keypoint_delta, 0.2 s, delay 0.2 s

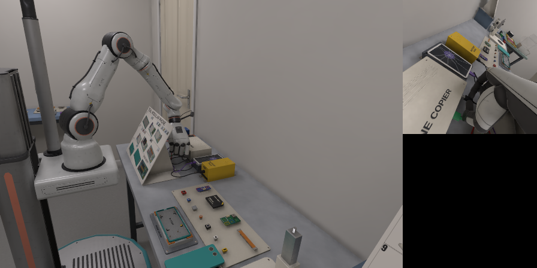R -88 559 1173, -6 99 11, 39 13 -91, 0, tips 25 52 153, 26 80 155, 9 64 89, -14 61 80, -31 60 72. Base. Camera 590, 1 33 94, 100 -4 0

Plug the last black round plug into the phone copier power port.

R503500501498499507501500499t501510496i501491495m500499501r500500500l500500500
